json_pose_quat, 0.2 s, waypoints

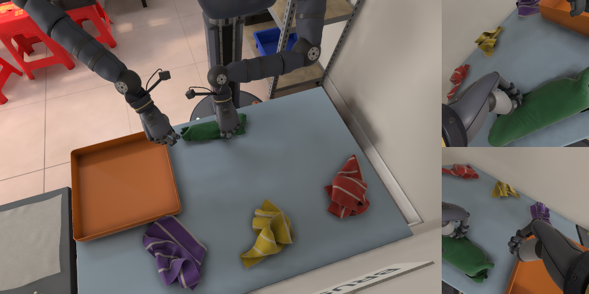R 385 -315 114, 0 28 -96, 99 11 3, 0, tips 15 42 124, 24 50 125, 6 51 125, -10 41 60, -21 41 55. L 368 -144 21, -7 0 -100, -100 -1 7, 0, tips 15 -41 124, 23 -50 125, 6 -50 125, -10 -41 61, -22 -40 55. Base. Camera 829 -262 847, -44 10 -89, 28 96 -3
{"right": {"position": [0.385, -0.315, 0.114], "rotation": [0.094, -0.660, -0.738, -0.102], "gripper": 0.000, "thumb": [0.015, 0.042, 0.124], "index": [0.024, 0.050, 0.125], "middle": [0.006, 0.051, 0.125], "ring": [-0.010, 0.041, 0.060], "little": [-0.021, 0.041, 0.055]}, "left": {"position": [0.368, -0.144, 0.021], "rotation": [0.025, 0.709, -0.704, -0.025], "gripper": 0.000, "thumb": [0.015, -0.041, 0.124], "index": [0.023, -0.050, 0.125], "middle": [0.006, -0.050, 0.125], "ring": [-0.010, -0.041, 0.061], "little": [-0.022, -0.040, 0.055]}, "base": [0.000, 0.000, 0.000]}

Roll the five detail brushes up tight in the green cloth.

{"right": {"position": [0.385, -0.316, 0.114], "thumb": [0.016, 0.045, 0.123], "index": [0.023, 0.048, 0.124], "middle": [0.006, 0.050, 0.124], "ring": [-0.010, 0.040, 0.061]}, "left": {"position": [0.368, -0.144, 0.017], "rotation": [0.024, 0.709, -0.704, -0.021], "thumb": [0.017, -0.056, 0.118], "index": [0.021, -0.041, 0.122], "middle": [0.005, -0.041, 0.121], "ring": [-0.010, -0.042, 0.058], "little": [-0.021, -0.041, 0.052]}}
